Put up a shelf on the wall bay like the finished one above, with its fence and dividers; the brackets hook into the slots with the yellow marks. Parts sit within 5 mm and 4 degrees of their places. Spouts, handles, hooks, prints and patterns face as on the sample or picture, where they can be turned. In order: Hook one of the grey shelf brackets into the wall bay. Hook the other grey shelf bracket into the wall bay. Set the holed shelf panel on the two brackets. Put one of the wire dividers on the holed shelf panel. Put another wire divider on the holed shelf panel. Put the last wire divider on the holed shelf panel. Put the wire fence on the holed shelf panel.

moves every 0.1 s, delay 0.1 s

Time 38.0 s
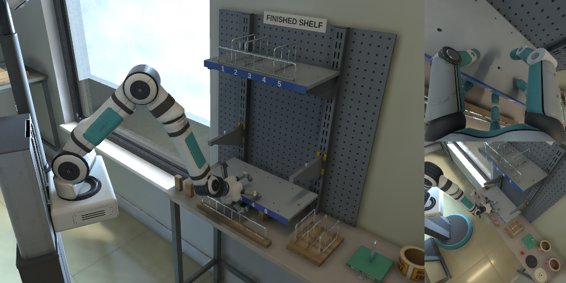C528 R531721561560551562558527423092t500446647i551483647m532544647r468544647l448483647e449598521

R508502507512500488500t500505500i495502500m497496500r503496500l505502500
R507501507512500487500t500505500i495502500m497496500r503496500l505502500
R508501508512500488500t500505500i495502500m497496500r503496500l505502500
R510502510511500490500t500505500i495501500m497495500r503496500l505501500
R510502511508500491500t500505500i495501500m497495500r503495500l505501500
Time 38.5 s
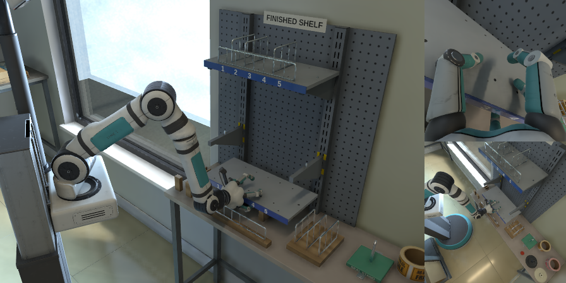C528 R537722566568522570564531429077t500453647i544486647m528538647r472538647l456486647e460612521

R508502509506500493500t500505500i495502500m497495500r503495500l505502500
R504501504t500505500i495502500m496495500r503495500l505502500
Rt500505500i495502500m496495500r504496500l505502500
R499498500t500505500i495502500m496495500r504496500l505502500
Rt500505500i495502500m496495500r504495500l505502500
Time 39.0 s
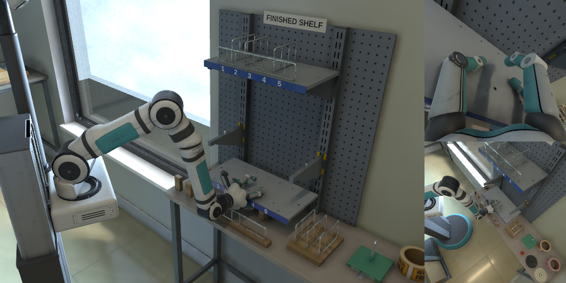C528 R539722569569514571565531431061t500461647i537488647m522531647r477531647l463488647e463617523

Rt500505500i495502500m496495500r503495500l505502500
Rt500505500i495501500m496495500r503495500l505501500
Rt500505500i494501500m496495500r503495500l505501500
Rt500505500i494501500m496495500r503495500l505501500
Rt500505500i495502500m496495500r504495500l505502500
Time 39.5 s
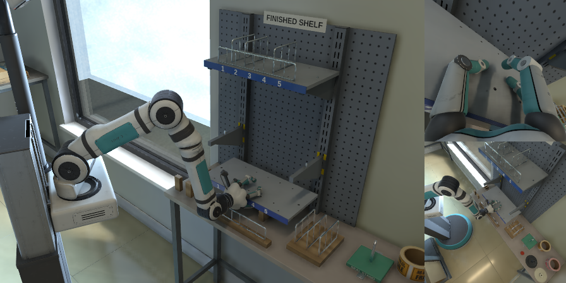C528 R539722569569514571565531431044t500469647i529490647m517524647r482524647l470490647e463617523

Rt500505500i495502500m496495500r501499500l505502500
Rt500505500i495502500m496495499l501500500
Rt500505500i494502500m495494499
Rt500506500i494502500m495495499l498499500
Rt500506499i494502499m495495499
